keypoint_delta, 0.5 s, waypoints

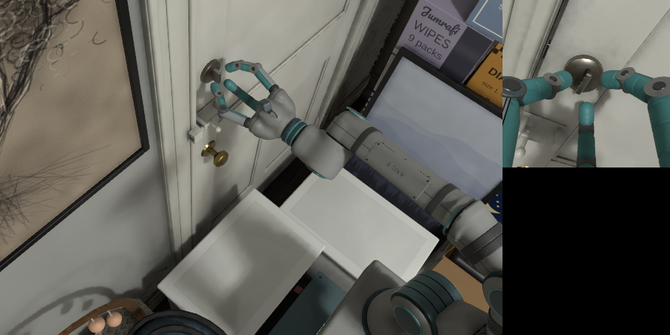R 31 812 692, -76 0 65, 65 0 76, 41, tips 0 -30 179, 26 15 179, -26 15 179. Camera 2054, 9 86 50, 99 -11 0

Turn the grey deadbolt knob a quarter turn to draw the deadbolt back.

R487501511511499512490499488t500510500i492496500m507496500
